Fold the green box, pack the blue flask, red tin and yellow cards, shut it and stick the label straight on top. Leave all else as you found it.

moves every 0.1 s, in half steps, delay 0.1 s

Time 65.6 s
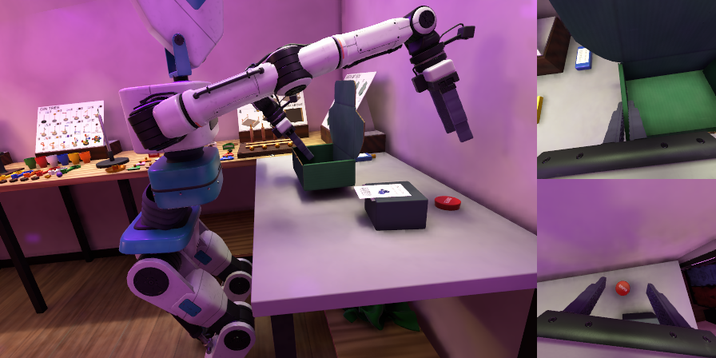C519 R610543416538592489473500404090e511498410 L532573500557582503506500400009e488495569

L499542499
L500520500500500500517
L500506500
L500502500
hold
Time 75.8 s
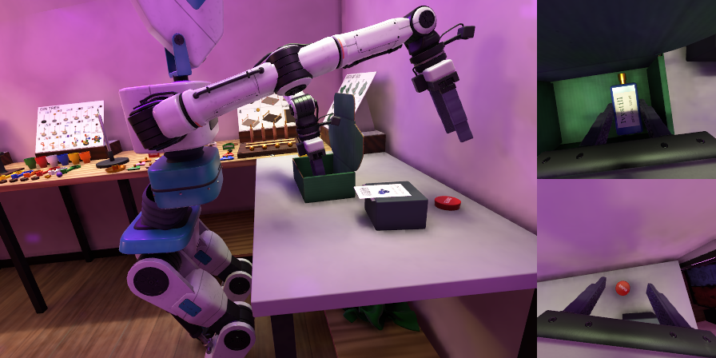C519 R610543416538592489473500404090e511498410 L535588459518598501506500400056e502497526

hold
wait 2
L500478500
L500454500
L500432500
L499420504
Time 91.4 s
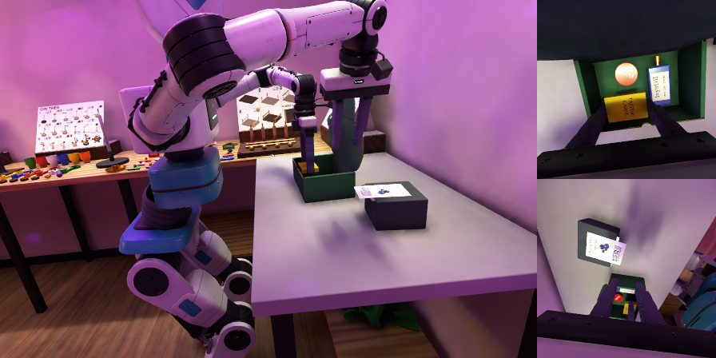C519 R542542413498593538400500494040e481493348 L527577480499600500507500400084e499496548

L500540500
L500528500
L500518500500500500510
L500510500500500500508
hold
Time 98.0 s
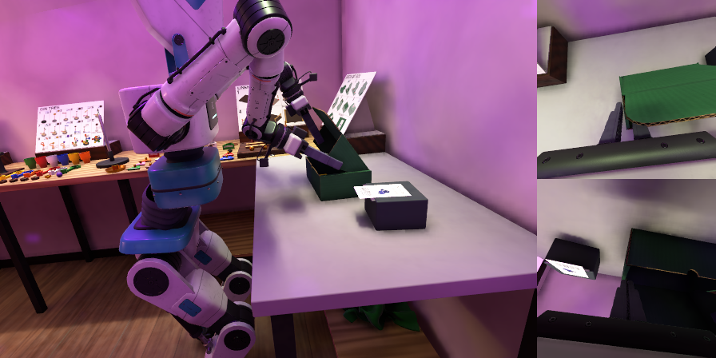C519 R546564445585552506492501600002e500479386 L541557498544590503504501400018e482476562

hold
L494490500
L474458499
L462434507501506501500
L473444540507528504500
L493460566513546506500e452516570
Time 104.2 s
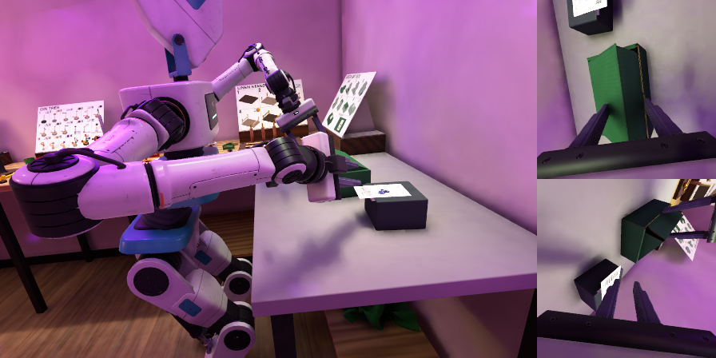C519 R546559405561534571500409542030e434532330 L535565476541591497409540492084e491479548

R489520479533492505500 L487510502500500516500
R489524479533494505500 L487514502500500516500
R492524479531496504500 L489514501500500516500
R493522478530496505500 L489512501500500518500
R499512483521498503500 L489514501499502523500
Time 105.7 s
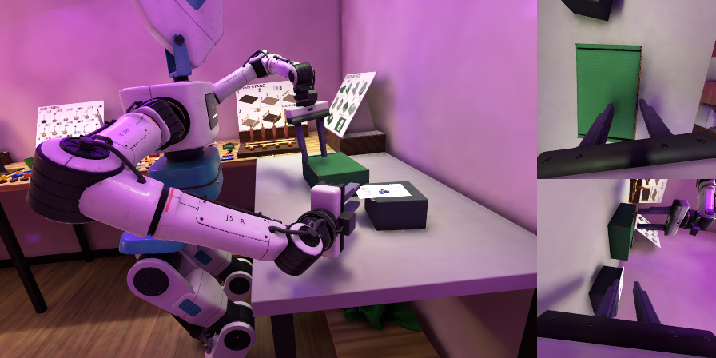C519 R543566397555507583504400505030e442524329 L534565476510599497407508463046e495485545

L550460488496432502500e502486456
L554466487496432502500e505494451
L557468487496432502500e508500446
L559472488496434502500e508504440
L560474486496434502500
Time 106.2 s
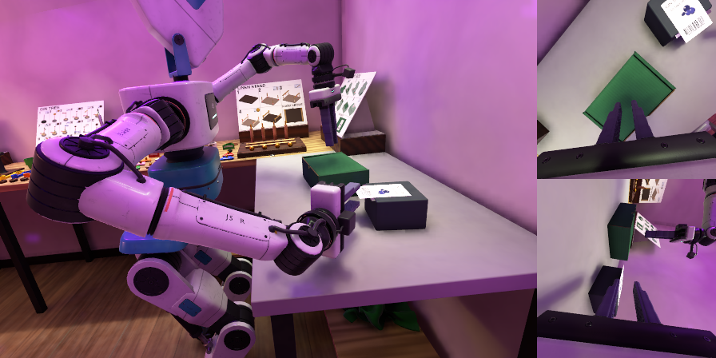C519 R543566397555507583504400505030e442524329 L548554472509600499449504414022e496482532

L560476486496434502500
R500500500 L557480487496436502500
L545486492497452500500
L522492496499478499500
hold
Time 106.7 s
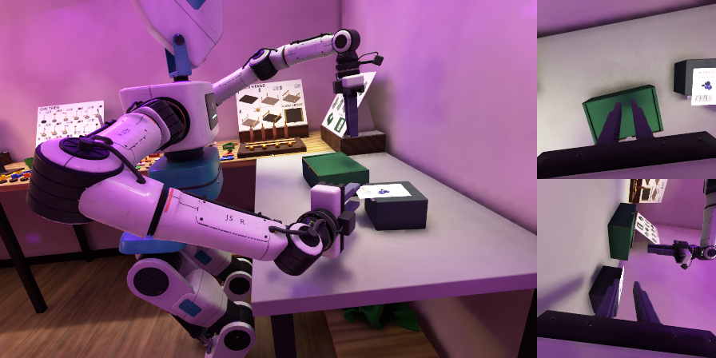C519 R543567397555507583504400505030e442524329 L562548469506600501504500400022e498489513

hold
hold
R514514518500500500496
R526528537 L500500500
R531526546
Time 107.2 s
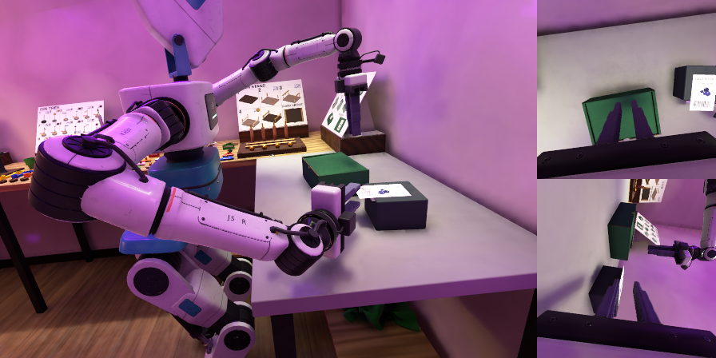C519 R544567398555507583504400505030e445522329 L563547469507600501507500400022e498489512

R527512539e546494508 Le501500499
R514502523
R505502507
hold
R500500500500502500474
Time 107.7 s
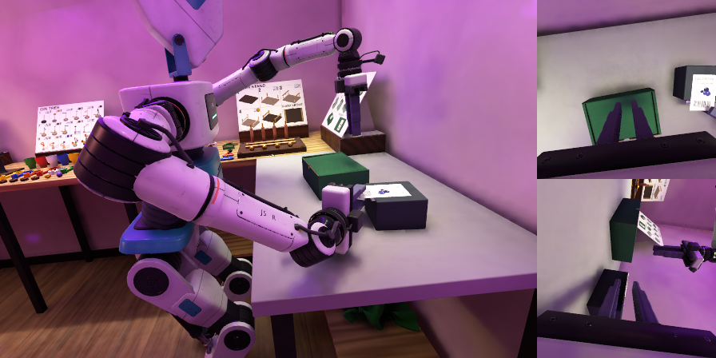C519 R549571406555507583504400505026e456520331 L563548469507600501506500400022e498489512

hold
R500498500
hold
hold
hold
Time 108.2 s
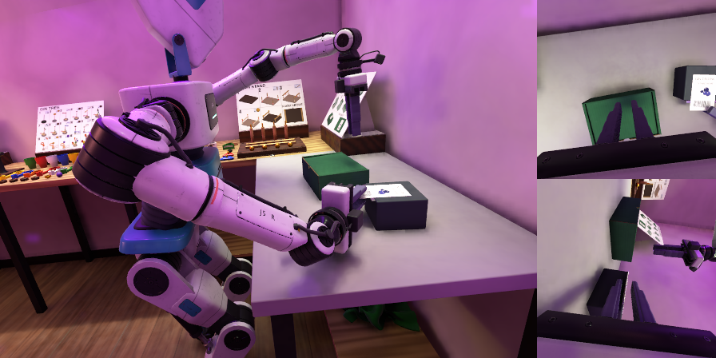C519 R549571406556507583504400505010e456520331 L563548469507600500506500400022e498489512

hold
hold
R503482500
R506462500
R511446499
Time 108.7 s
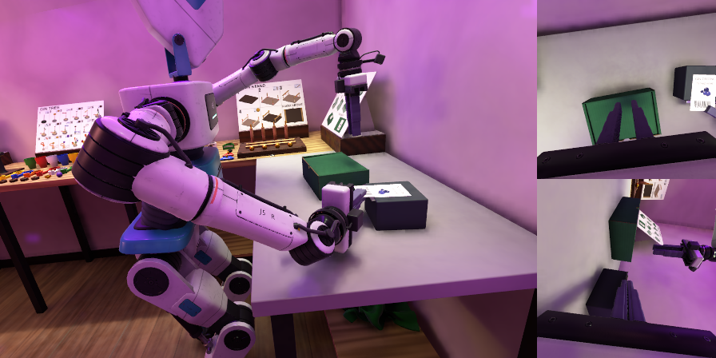C519 R549569406556507583504400505000e455520331 L563548469507600501506500400022e498489512

R514444499
R513440498
R507442504500498500500
R492454533500496500500
R480472568500492500500
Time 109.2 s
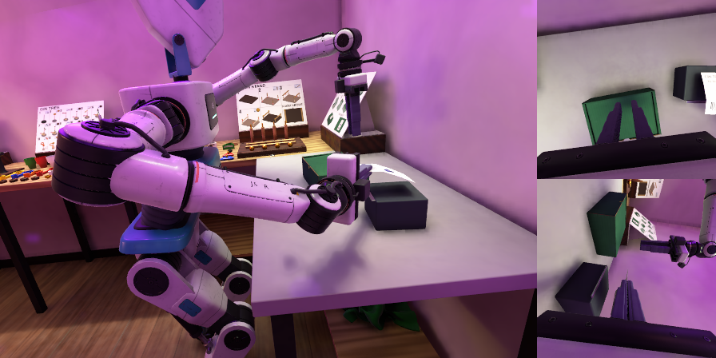C519 R552554406555507583504400505000e449520329 L563548469507600500506500400022e498489512

R473486585500492500500
R472494590501492499500e523500504 Le501500499
R472498590501490499500
R470504591500490500500
R472502590499492499500
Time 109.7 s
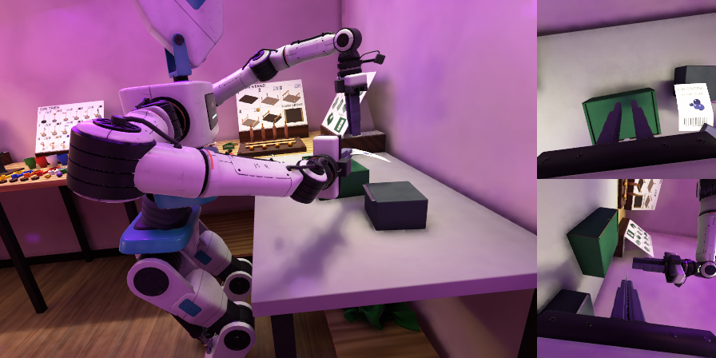C519 R546550428549506587504400505000e454520330 L563548469507600501506500400022e498489512

R470506588500492500500
R470508588500490500500
R473512588500490500500
R474518587500492500500
R474524578500492500500
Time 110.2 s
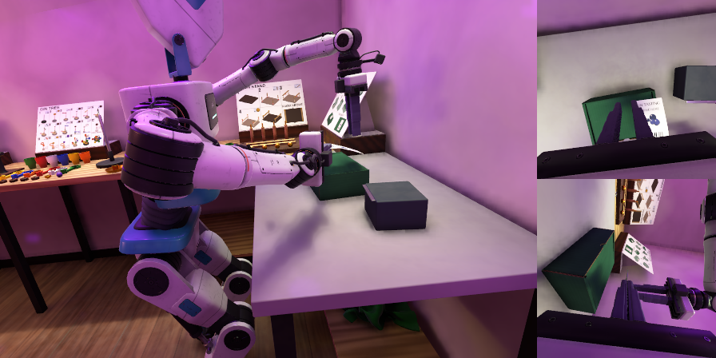C519 R538552453541507591503400506000e468523335 L563548469507600501506500400022e498489512

R483516546
hold
hold
hold
hold
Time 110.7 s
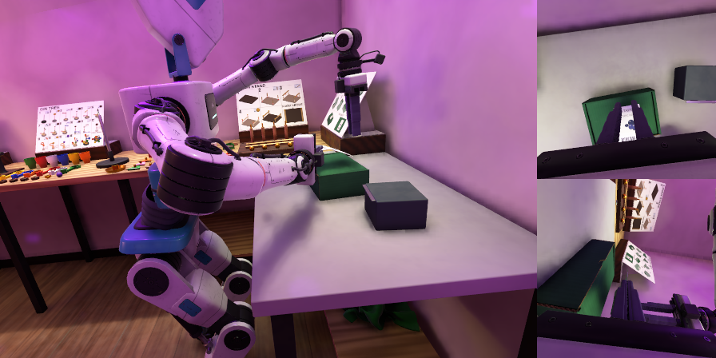C519 R534555464538507592503400506000e474530339 L563548469507600501506500400022e498489512

R500500500
R500514503 L490518502500498503500
R502538507500502500500e507520507 L475550507500496506500
R502546507500504500500e506528508 L467574511499496507500e508502545
R502538504e502524507 L467580511498496509500e509510538
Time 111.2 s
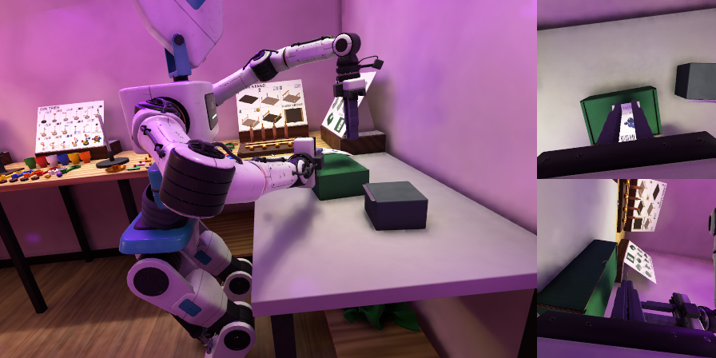C519 R535559465538507592502400506000e474532339 L561553469505600501508500400022e499489516

R503522500e502512504 L475570504498496509500e509518524
R506510500e504504504 L487550502
R507502501 L497534500
L500526500
R501500501500500500512 L500520500
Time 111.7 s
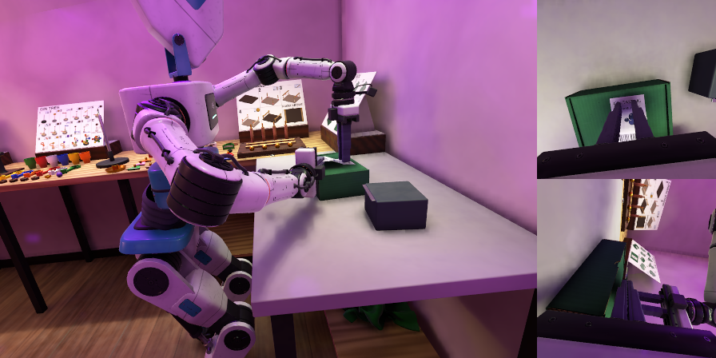C519 R536564465540507592503400506000e476535341 L555570471500600500510500401022e501493522

hold
R499500501
hold
hold
hold
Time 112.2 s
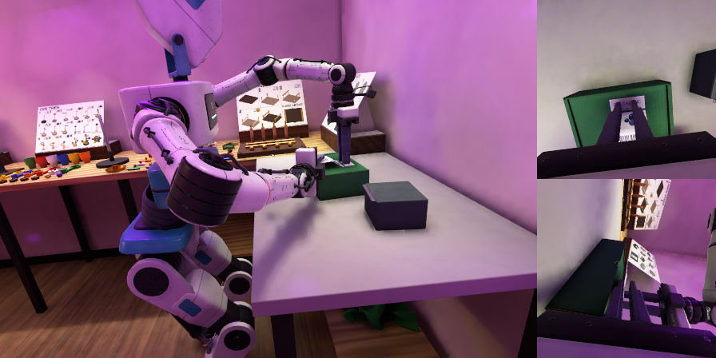C519 R536564465540506592502400506012e476535341 L555570471501600500510500401022e501493522

R498500490
R491498474
R483494447499500501500 L501506501
R470484425 L501490501
R474472418500500500528 L482482500
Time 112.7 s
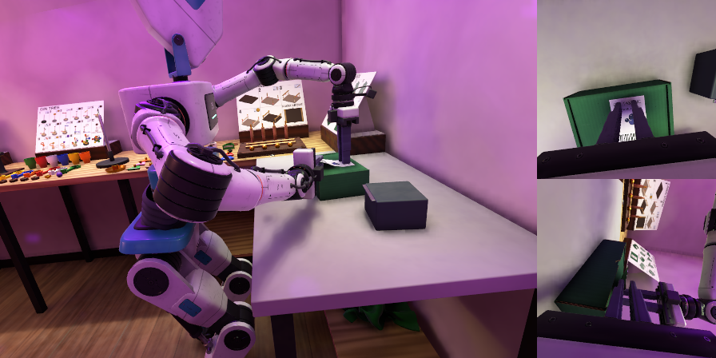C519 R533563459540507592503400506012e471531338 L555570471500600500510500401022e501493522

R484462422 L446484495
R497458428 L442504494e488468529
R508460430 L469526496
R517462427 L491530498
R520460427
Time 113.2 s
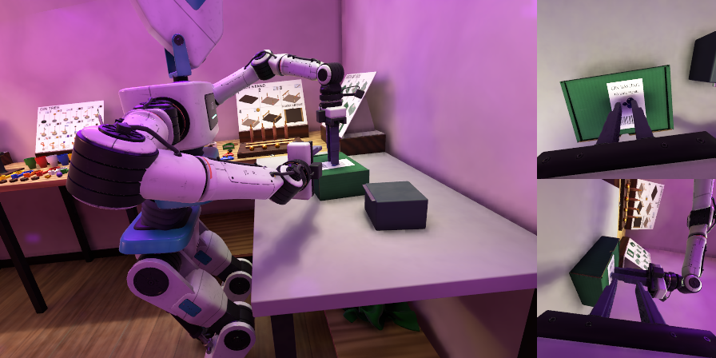C519 R530554438540507592503400506040e451521330 L546570470501600500510500401022e499488527

R523462429 L499506501
R525462429 L499490501
R518470446 L480482498
R508484475 L447484493
L442506494e488474516
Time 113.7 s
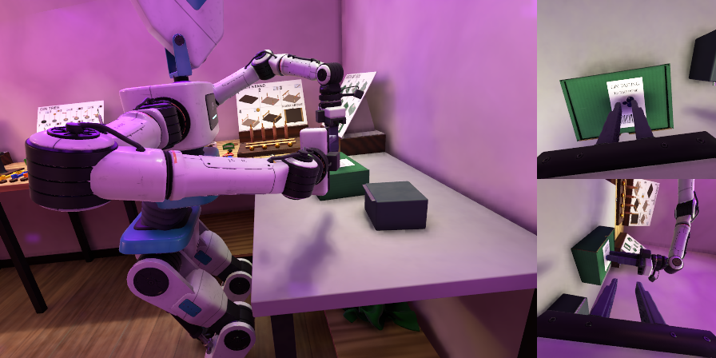C519 R535544420539507592503400507040e442520329 L544568470500600500510500401022e498487528

L470526498
L491528498
L497516500
hold
hold
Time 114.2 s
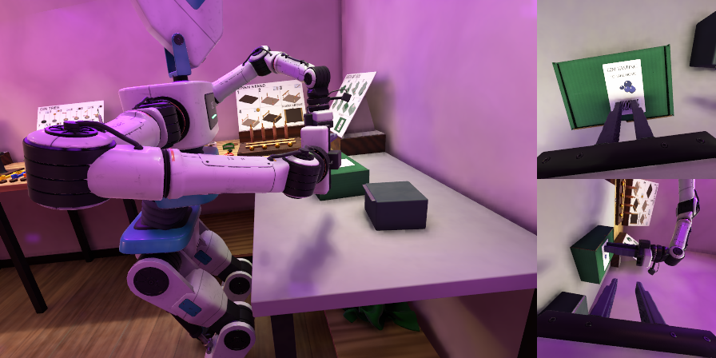C519 R536543419539507592503400506040e442520329 L537570469501600500510500401022e497484530

hold
hold
R503500500
hold
R503502500
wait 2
L497492500
L499468504500500503518
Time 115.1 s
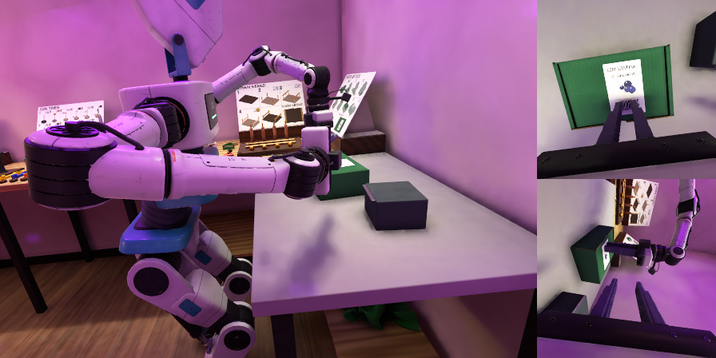C519 R536544419539507592503400506040e442520329 L536570469500600500510500401022e497484530

L504438517
L505426534e480468525
L507430552e477468535
L510440565e479476545
L510448573e479484551
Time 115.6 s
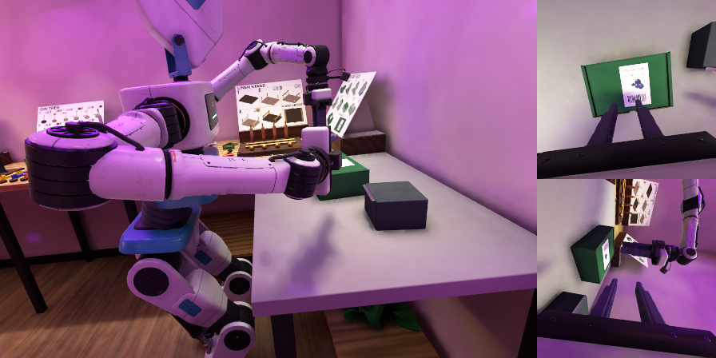C519 R536544419539507592503400506040e442520329 L538554478500600500511500401040e493478536

L511452579e479486551
L511458582e478490550
L510464576
L507480546
L502492515
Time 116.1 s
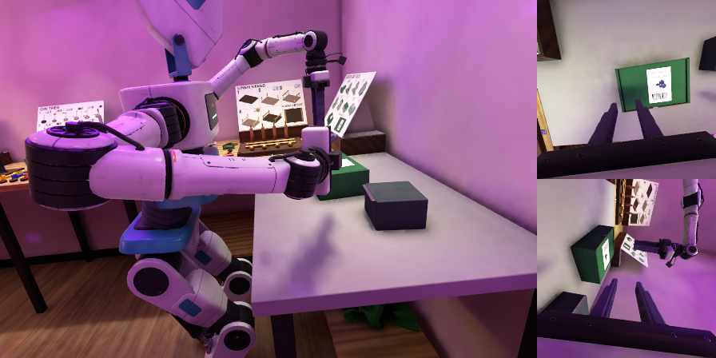C519 R536544419539507592503400506040e442520329 L540542498500600499511499401040e487475550

hold
hold
hold
hold
hold
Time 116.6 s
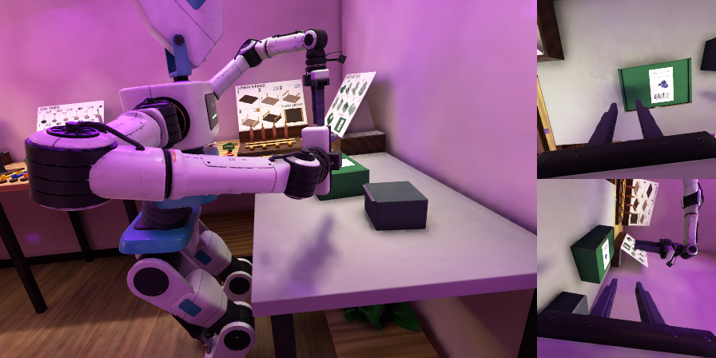C519 R536543419539507592503400506040e442520329 L540542499500600500510500401040e486474551

hold
hold
hold
hold
hold
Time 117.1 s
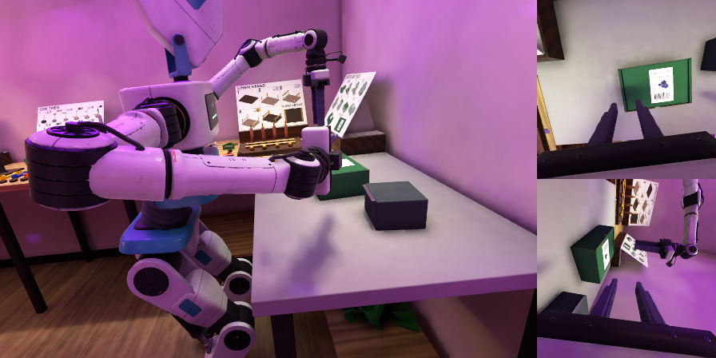C519 R536543419539507592503400506040e442520329 L540542499500600500510500401040e486474551

done
